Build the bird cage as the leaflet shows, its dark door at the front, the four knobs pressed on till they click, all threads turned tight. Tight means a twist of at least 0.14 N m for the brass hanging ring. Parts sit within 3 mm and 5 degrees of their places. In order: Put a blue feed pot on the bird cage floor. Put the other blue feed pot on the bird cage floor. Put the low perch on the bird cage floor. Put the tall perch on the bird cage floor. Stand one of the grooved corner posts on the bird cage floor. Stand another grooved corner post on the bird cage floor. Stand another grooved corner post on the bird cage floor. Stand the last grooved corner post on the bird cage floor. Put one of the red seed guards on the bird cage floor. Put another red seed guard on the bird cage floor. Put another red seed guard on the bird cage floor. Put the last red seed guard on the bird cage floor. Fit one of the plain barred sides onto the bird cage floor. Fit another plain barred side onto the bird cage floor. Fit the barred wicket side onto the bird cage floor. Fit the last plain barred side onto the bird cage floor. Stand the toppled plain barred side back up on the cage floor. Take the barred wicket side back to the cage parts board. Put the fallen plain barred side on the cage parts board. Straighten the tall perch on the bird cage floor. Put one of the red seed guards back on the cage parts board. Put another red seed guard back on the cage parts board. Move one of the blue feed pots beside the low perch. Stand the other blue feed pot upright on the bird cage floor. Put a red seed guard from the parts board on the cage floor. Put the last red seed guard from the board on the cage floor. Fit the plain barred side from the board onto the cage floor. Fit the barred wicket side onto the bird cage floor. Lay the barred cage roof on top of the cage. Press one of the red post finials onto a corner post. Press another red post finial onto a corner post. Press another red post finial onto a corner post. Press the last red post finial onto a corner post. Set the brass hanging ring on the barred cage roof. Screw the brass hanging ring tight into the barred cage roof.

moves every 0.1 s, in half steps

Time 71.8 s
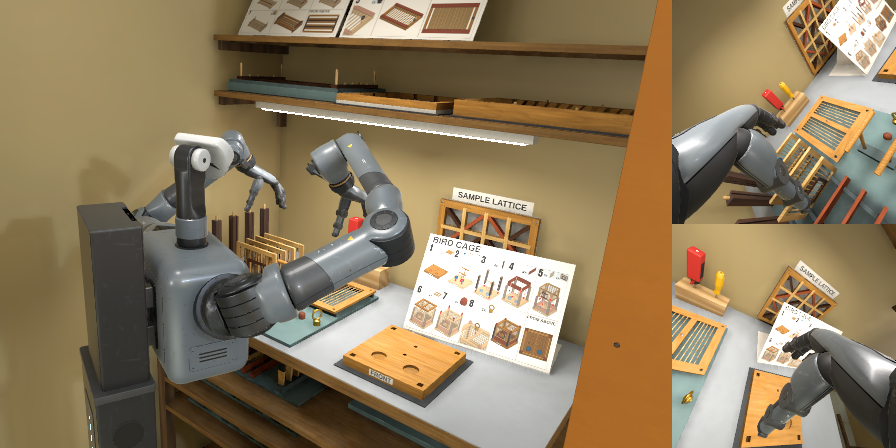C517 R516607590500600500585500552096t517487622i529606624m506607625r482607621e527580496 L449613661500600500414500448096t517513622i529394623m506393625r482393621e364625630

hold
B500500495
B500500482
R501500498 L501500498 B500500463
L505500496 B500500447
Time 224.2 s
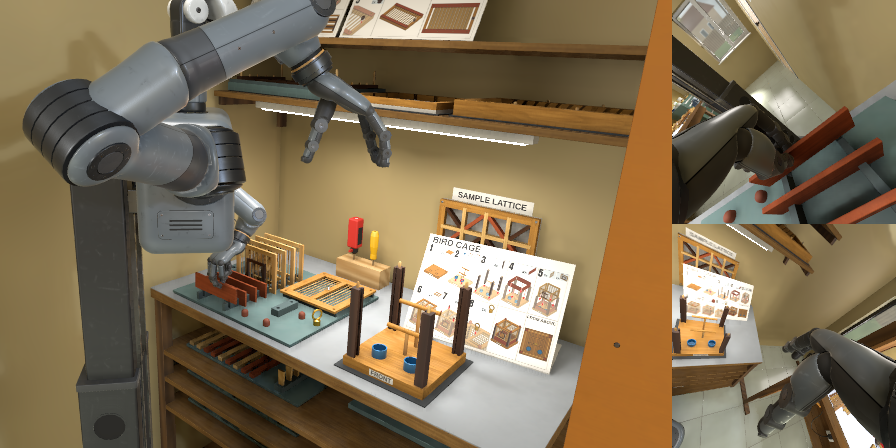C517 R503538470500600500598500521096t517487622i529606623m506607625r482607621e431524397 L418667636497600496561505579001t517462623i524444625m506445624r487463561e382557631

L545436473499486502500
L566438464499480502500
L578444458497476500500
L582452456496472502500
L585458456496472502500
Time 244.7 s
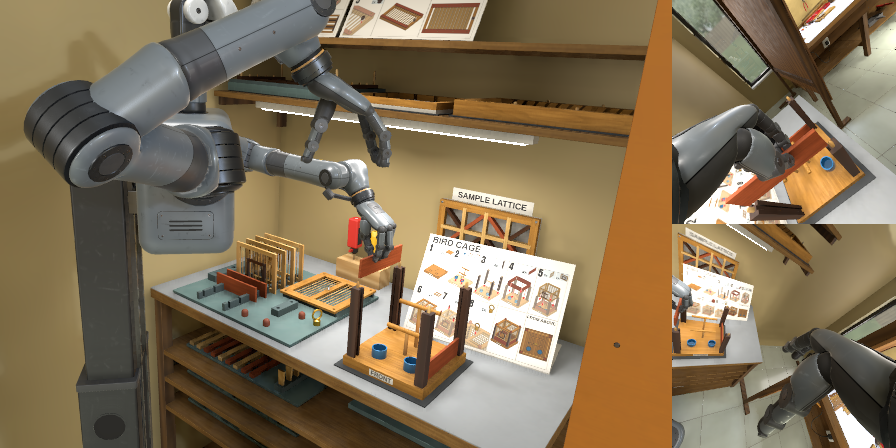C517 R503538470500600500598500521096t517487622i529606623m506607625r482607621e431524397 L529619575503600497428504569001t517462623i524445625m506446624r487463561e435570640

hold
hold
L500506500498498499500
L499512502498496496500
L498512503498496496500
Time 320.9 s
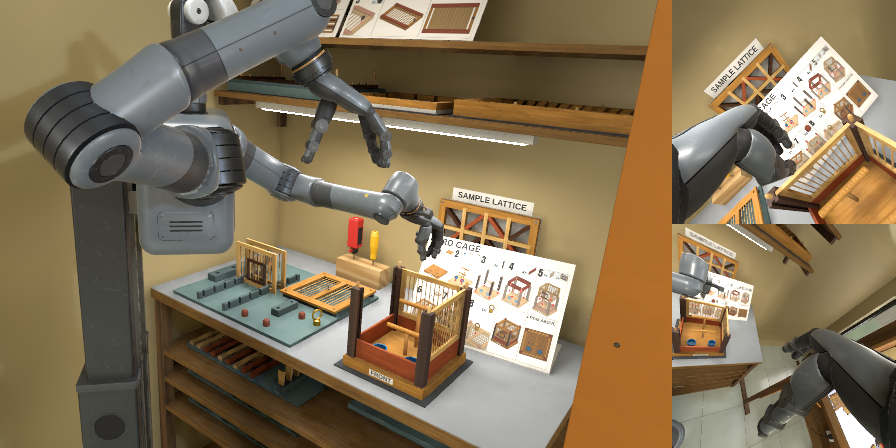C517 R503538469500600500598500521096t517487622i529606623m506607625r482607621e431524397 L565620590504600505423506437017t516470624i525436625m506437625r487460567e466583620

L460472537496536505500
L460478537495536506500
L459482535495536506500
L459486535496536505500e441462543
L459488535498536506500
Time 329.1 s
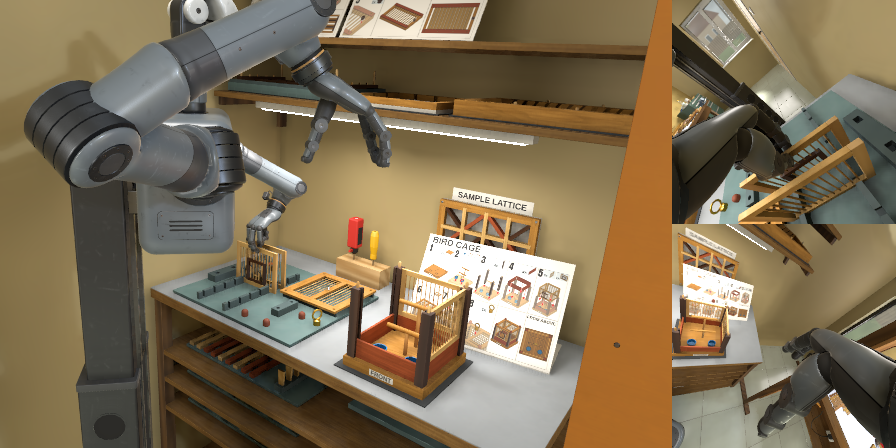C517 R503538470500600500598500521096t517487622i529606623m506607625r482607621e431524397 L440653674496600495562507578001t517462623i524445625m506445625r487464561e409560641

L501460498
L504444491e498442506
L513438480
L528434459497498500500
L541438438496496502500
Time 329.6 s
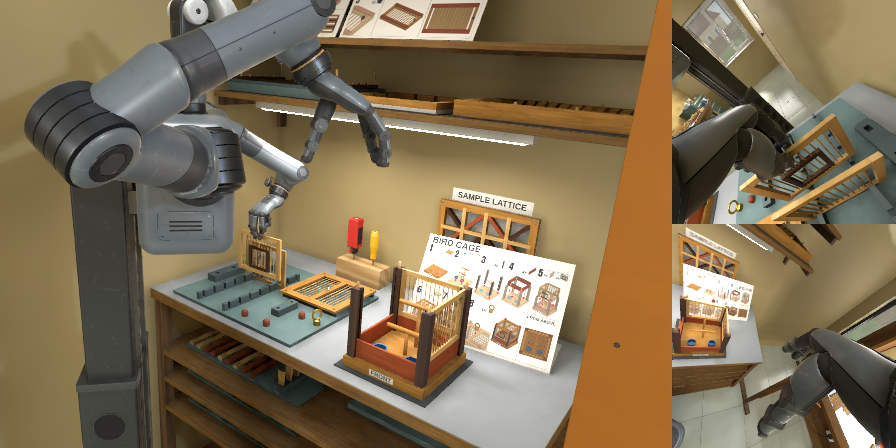C517 R503538470500600500598500521096t517487622i529606623m506607625r482607621e431524397 L444638669496600495561506579000t517462623i524445625m506446625r487464561e408545642

L548446429498496503500
L552452424496496502500
L552456419496494502500
L551460418496494502500
L551460418496494502500
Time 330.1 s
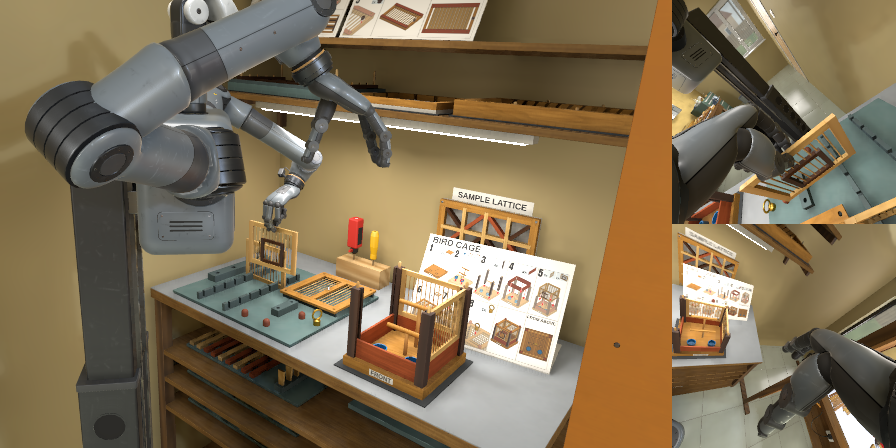C517 R503538470500600500598500521096t517487622i529606623m506607625r482607621e431524397 L458625648494600493558509581000t517462623i524445625m506446625r487464561e412531640

L548458419496494502500
L549458417496494499500
L546458417496492499500
L545458416497492500500
L545458416497492500500
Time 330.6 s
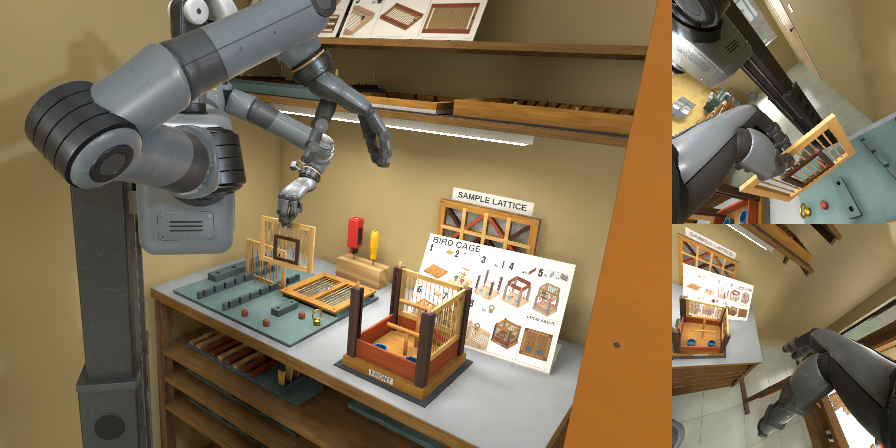C517 R503538469500600500598500521096t517487622i529606623m506607625r482607621e431524397 L471614625493599491552511584000t517462623i524445625m506446625r487464561e414529640

L545458416497492500500
L546458417498492499500
L546460417498494499500
L548462416498494499500
L552466417498494499500
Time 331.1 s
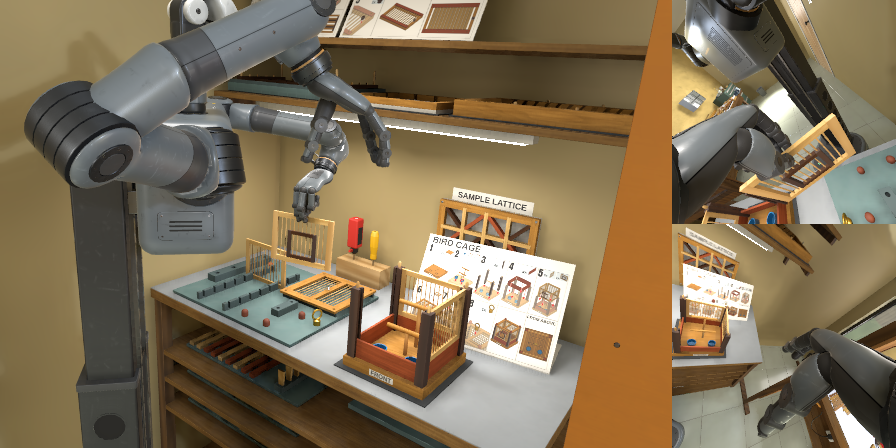C517 R503538470500600500598500521096t517487622i529606623m506607625r482607621e431524397 L483603602494599490547512588000t517462623i524445625m506446625r487464561e417544643

L554468418498494499500
L555470419498494499500e566554499
L558472419e578548493
L562474419501500498500
L567478423501502498500
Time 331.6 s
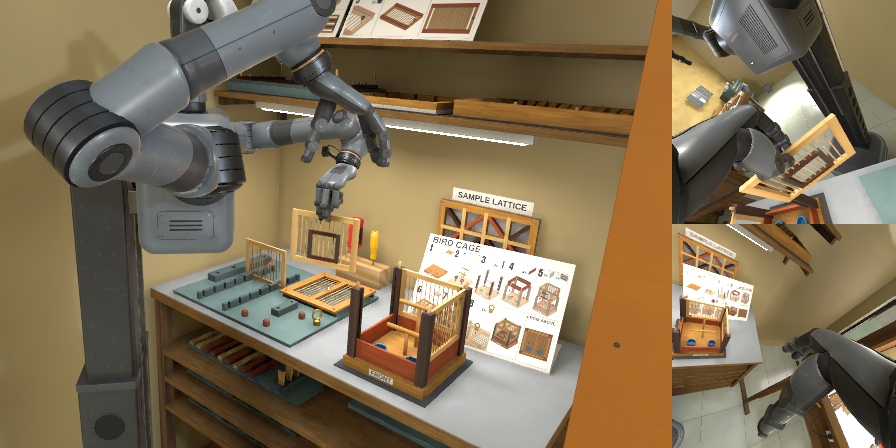C517 R503538470500600500598500521096t517487622i529606623m506607625r482607621e431524397 L499595580494599490544511589000t517462623i524445625m506446625r487464561e437559642

L572482426500506497500
L575486429500508497500
L578490431502512497500
L581492435502516497500
L584496438502520497500
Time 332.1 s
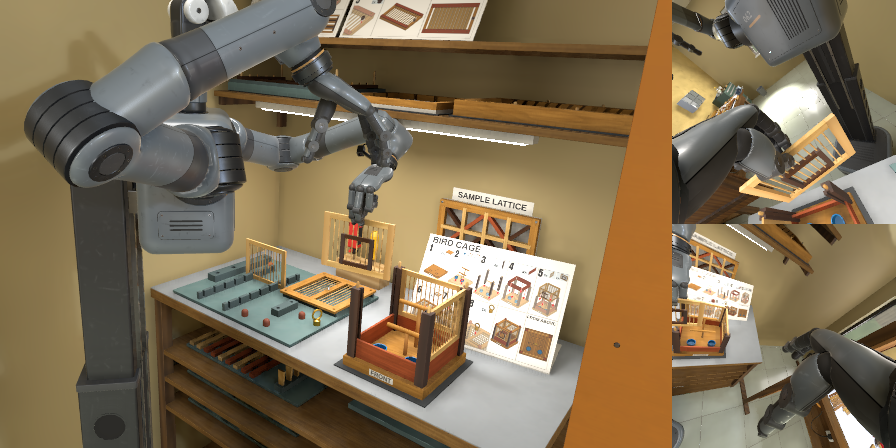C517 R503538470500600500598500521096t517487622i529606623m506607625r482607621e431524397 L519591560494600493553509584000t517462623i524445625m506446625r487464561e467566628

L584500440501522496500
L579508447501522496500e580480425
L569516457502520497500e565464436
L545524476502514497500e538476459
L522528491e514496481
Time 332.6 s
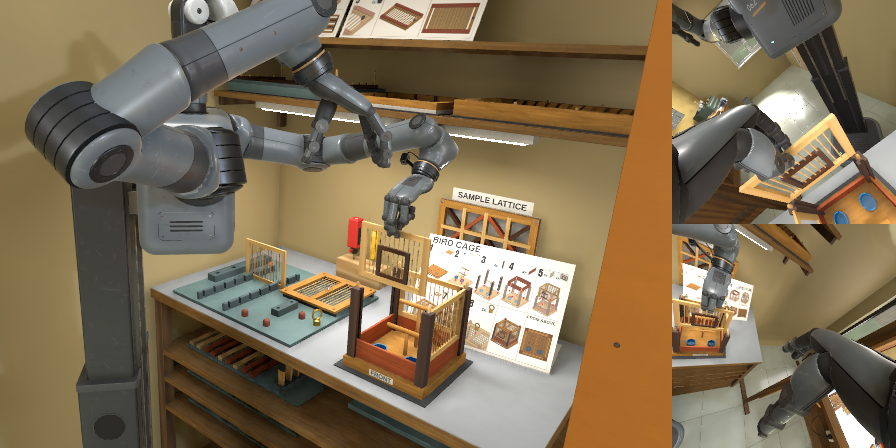C517 R503538469500600500598500521096t517487622i529606623m506607625r482607621e431524397 L538594547494600496568507573000t517462623i524445625m506446625r487464561e486561610

R498498503 L504520501
hold
L499500504500500497500
hold
L501500498
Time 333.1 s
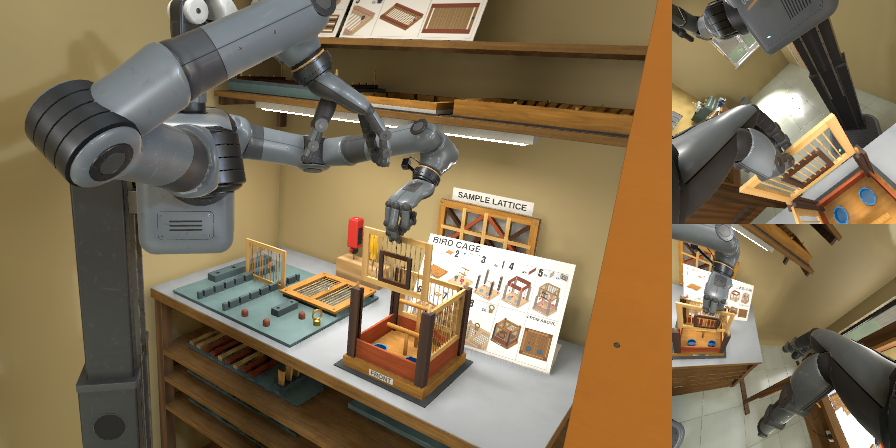C517 R503538470500600500598500521096t517487622i529606623m506607625r482607621e431524397 L539596548496600496569506572000t517462623i524445625m506446625r487464561e486561610

hold
hold
hold
hold
hold
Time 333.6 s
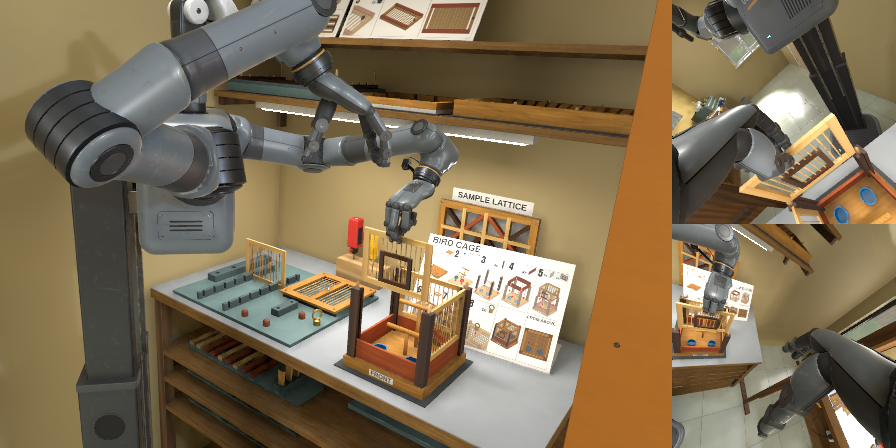C517 R503538470500600500598500521096t517487622i529606623m506607625r482607621e431524397 L539596547496600496569506573000t517462623i524445625m506446625r487464561e486561610

L500510500498498503500
L500520500
L500514500499498502500
hold
hold
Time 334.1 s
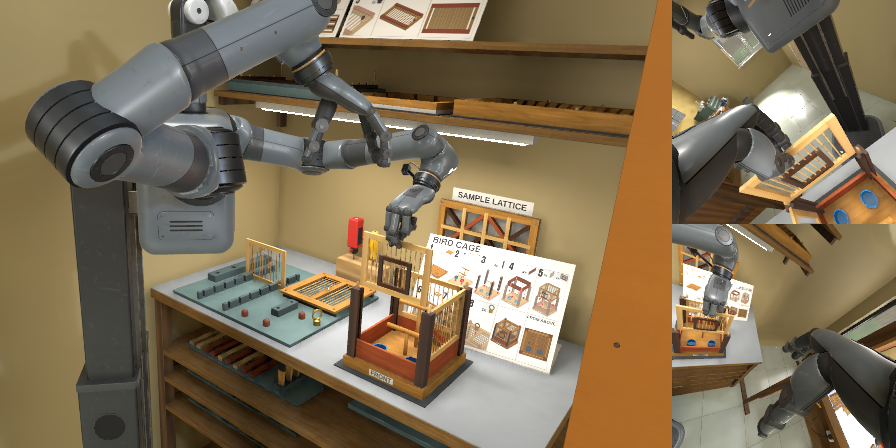C517 R503538470500600500598500521096t517487622i529606623m506607625r482607621e431524397 L539599547494600495567508573000t517462623i524445625m506446625r487464561e486563610

hold
hold
L500506500
L500514500
L498514499499502502500
L500512500
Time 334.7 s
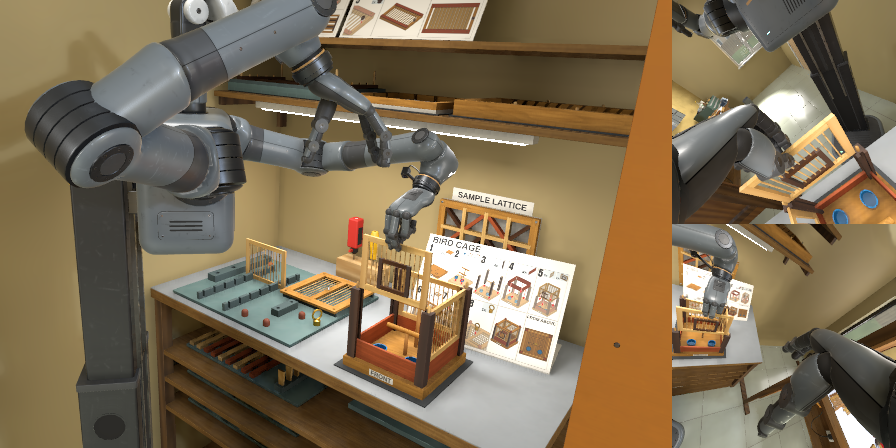C517 R503538470500600500598500521096t517487622i529606623m506607625r482607621e431524397 L539601547494600494568508573000t517462623i524445625m506446625r487464561e486564609

L500514500500500500500
L498512499
L498506499
hold
L500500500
hold
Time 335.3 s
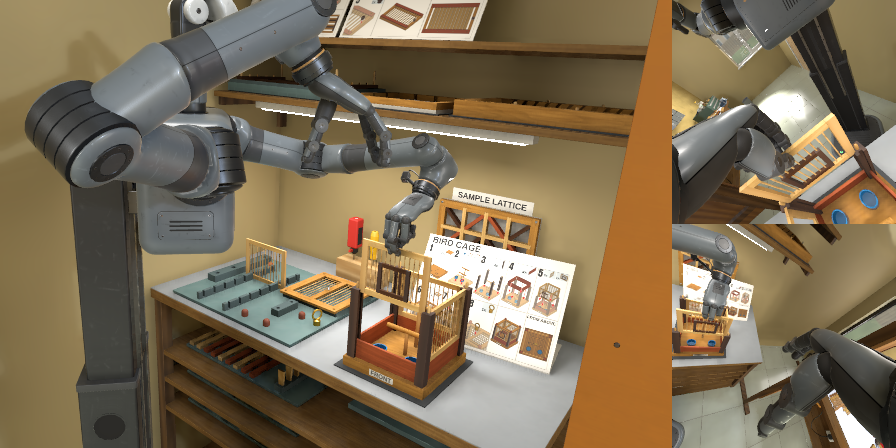C517 R503538470500600500598500521096t517487622i529606623m506607625r482607621e431524397 L539604547494600494568508573000t517462623i524445625m506446625r487464561e486565609

hold
L500522500
L500546500
L498566499
R500500500 L500578500
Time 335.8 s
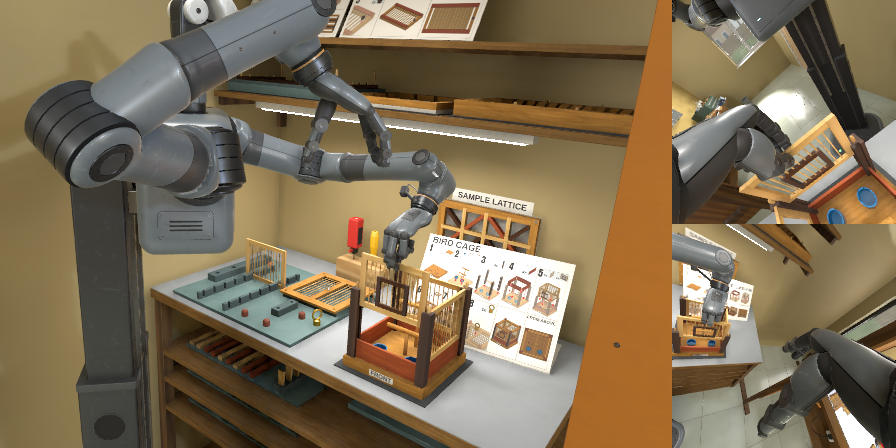C517 R503538470500600500598500521096t517487622i529606623m506607625r482607621e431524397 L539615547494600494568508573000t517462623i524445625m506446625r487464561e485569608

L500584500
L500582500e497524488
L500570500
L500556500
L498542499500500500500
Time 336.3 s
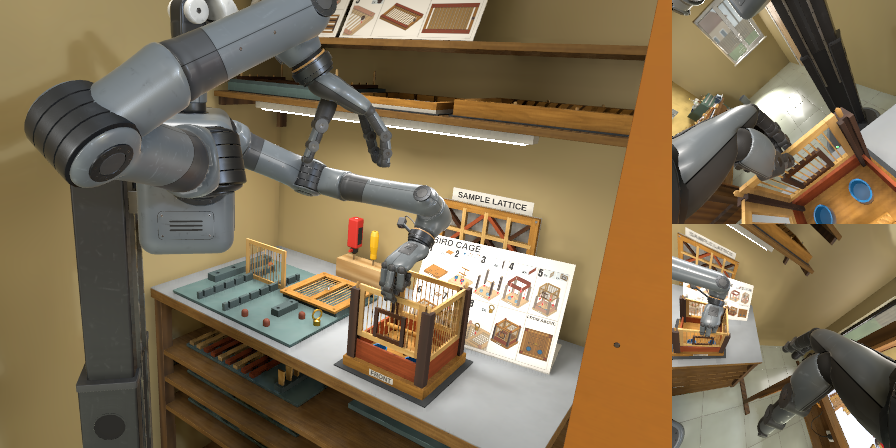C517 R503538469500600500598500521096t517487622i529606623m506607625r482607621e431524397 L539635547494600494568509573000t517462623i524445625m506446625r487464561e484576604

L498528499
L499512502
L499502502
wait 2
L500502500t504477490i499513495m500512494
Lt501492497i500505498m500504498
Lt500501500i500499500m500499500
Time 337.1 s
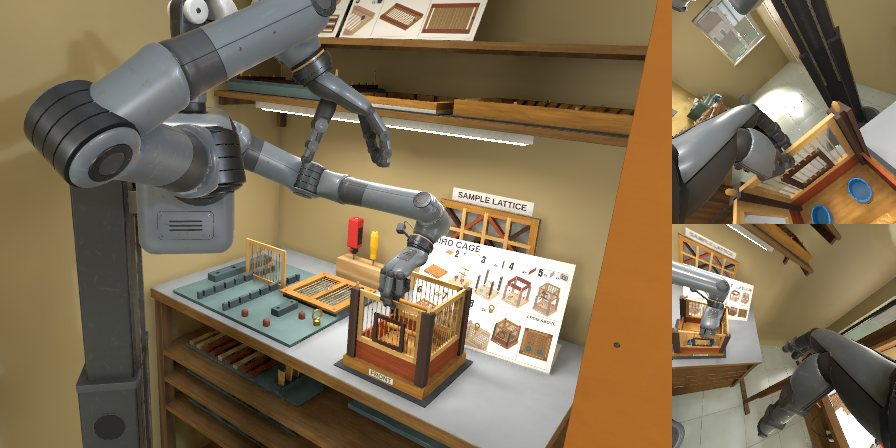C517 R503538469500600500598500521096t517487622i529606623m506607625r482607621e431524397 L539637547494600494568508573002t517463623i524444625m506446625r487464561e484577603

Lt500501500i500499500m500499500
Lt500501500i500498500m500498500
Lt500501500i500498500m500498500
Lt500505500i501494500m500493500r500499501
Lt500512500i501489500m500488500r500498503
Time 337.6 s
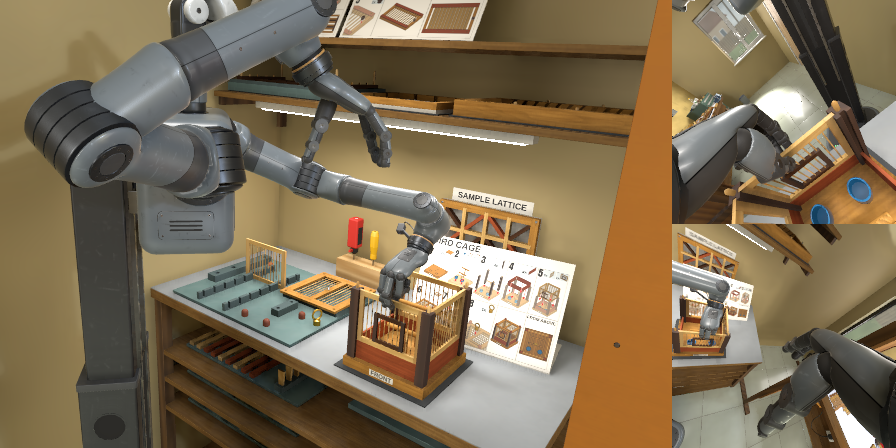C517 R503538470500600500598500521096t517487622i529606623m506607625r482607621e431524397 L539637547494600494568508573012t517468623i525439625m506440625r487463562e484578603

Li501489500m500488500r500498504
Lr500498504
Lr500498503
hold
L500496500
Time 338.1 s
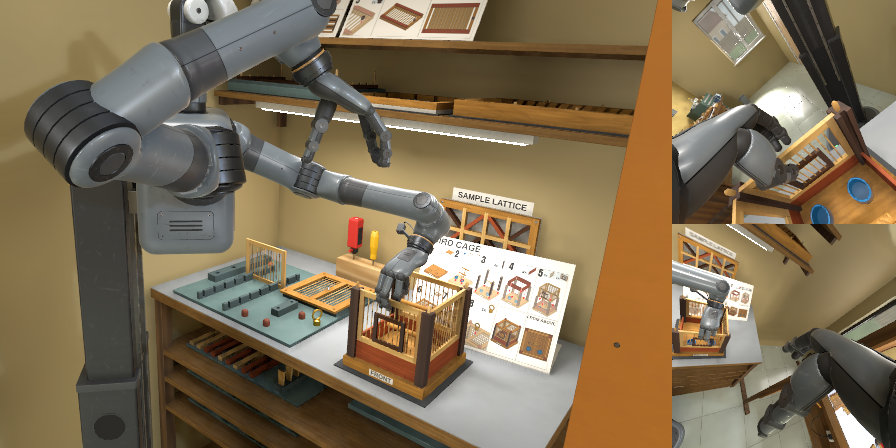C517 R503538469500600500598500521096t517487622i529606623m506607625r482607621e431524397 L539637547494600494568508573031t517477623i526430625m506430625r487460567e484578603

L500478500
L498460503
L491448516
L479448532
L461462556e465484561
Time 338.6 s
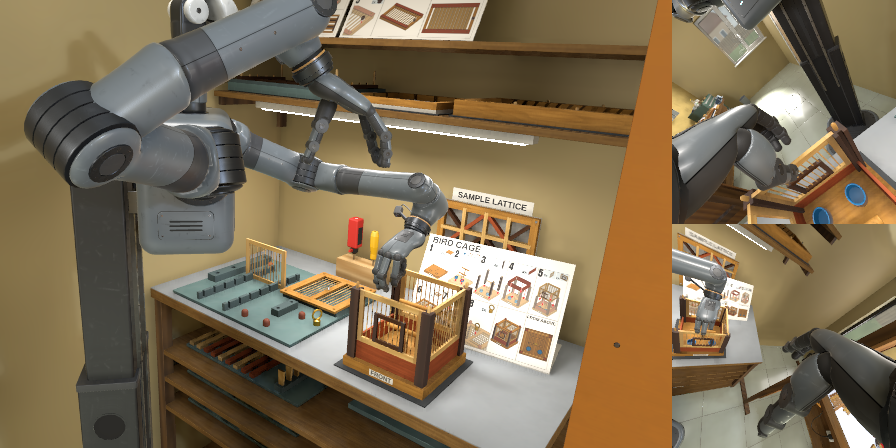C517 R503538469500600500598500521096t517487622i529606623m506607625r482607621e431524397 L536626552494600494568508573031t517477623i526430625m506430625r487460567e482575609

L446480577
L438492586500500500500
L440500587
L441506586502500501500
L441508586
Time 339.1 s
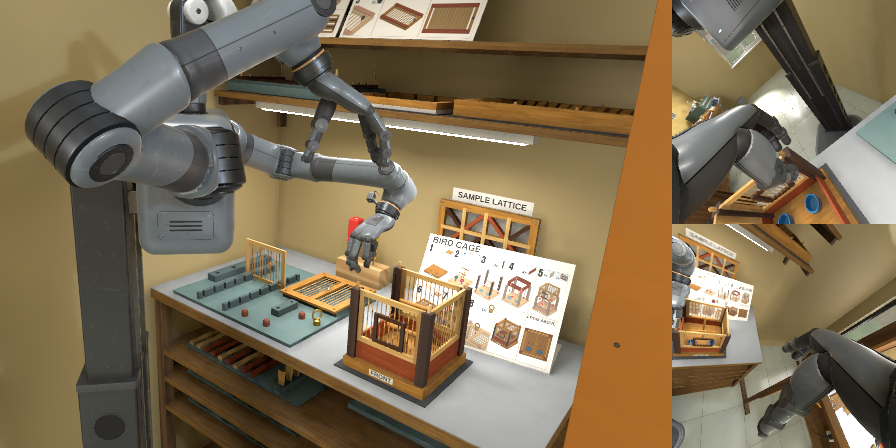C517 R503538470500600500598500521096t517487622i529606623m506607625r482607621e431524397 L519625575495600495568507573031t517477623i526430625m506430625r487460567e464572628

L440508585503498500500e429474549
L440508585e427468545
L441510586502498497500e427468538
L441512586e429466532
L441512586504498498500
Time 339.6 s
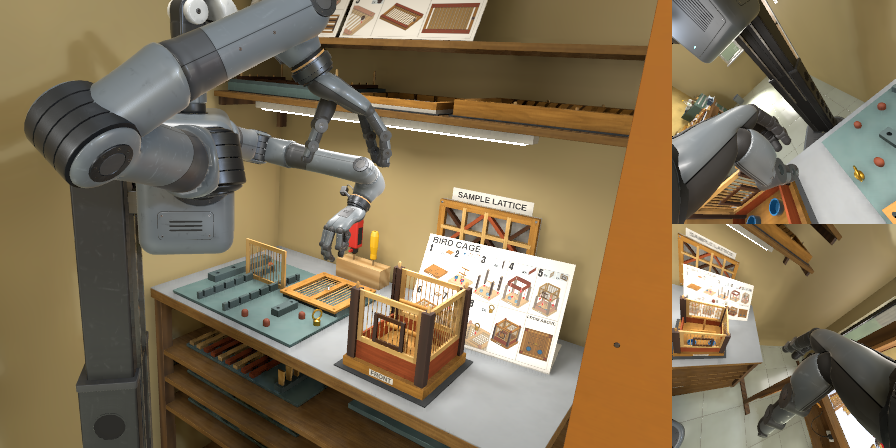C517 R503538470500600500598500521096t517487622i529606623m506607625r482607621e431524397 L503628599498600497567504575031t517477623i526430625m506430625r487460567e443563640

L442512584506498499500
L442512584504498498500
L442512584505498496500
L442514584505498496500
L441514586505498496500
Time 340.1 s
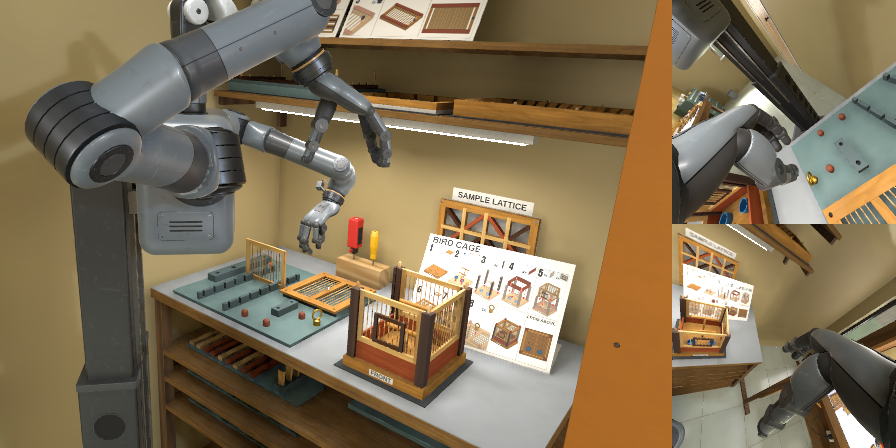C517 R503538470500600500598500521096t517487622i529606623m506607625r482607621e431524397 L487631623501600501565498576031t517477623i526430625m506430625r487460567e426551644

L444514585505498496500
L442514584505498496500
L442512584508498496500
L442512584508498496500
L441510583506498495500
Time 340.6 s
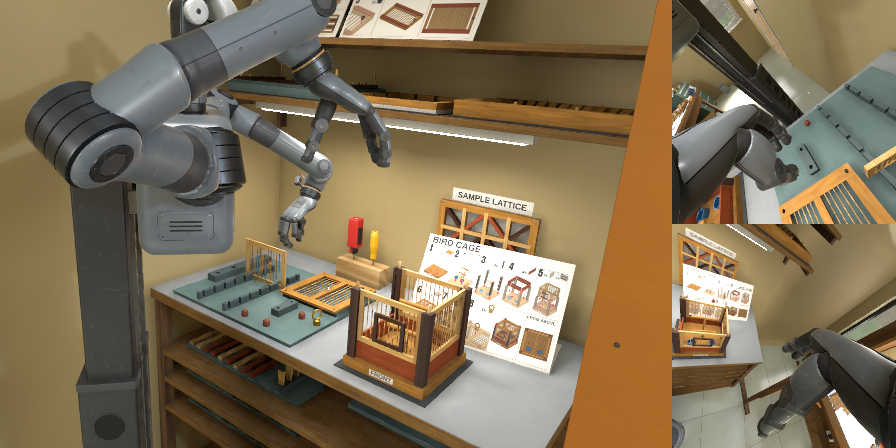C517 R503538469500600500598500521096t517487622i529606623m506607625r482607621e431524397 L471635647505600507563491577031t517477623i526430625m506430625r487460567e417538642

L440510585508500493500
L440510585509500494500
L438510583508498496500
L439510582509498494500
L440514580509498494500
